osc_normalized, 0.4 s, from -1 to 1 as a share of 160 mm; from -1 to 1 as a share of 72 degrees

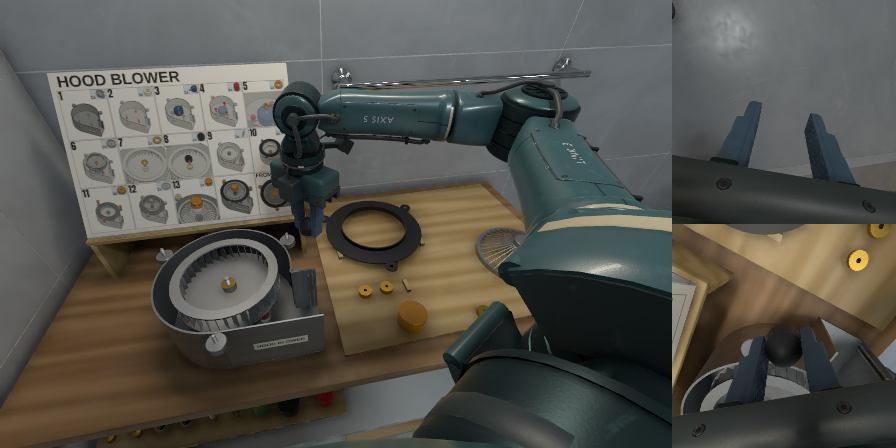R 453 -284 958, 0 0 -100, -97 -23 0, 29. L -144 375 396, -42 -10 -90, -75 59 29, 41. Base. Head -40 40. Camera 95 -54 1313, 59 -49 -64, -64 -77 0

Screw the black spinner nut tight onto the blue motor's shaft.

[0.137, 0.584, 0.018, 0.004, 0.002, 0.160, 0.63, 0.000, 0.000, 0.000, 0.000, 0.000, 0.000, 0.25, 0.000, 0.000, 0.000, 0.000, 0.000]
